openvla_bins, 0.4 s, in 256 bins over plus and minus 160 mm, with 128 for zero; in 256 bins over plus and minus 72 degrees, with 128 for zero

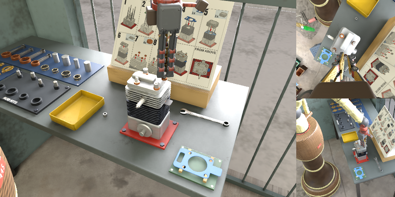R 45 -82 611, 1 78 62, -12 -62 78, 12. Camera 542, -1 -78 -62

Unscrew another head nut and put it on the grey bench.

128 128 128 128 131 131 52
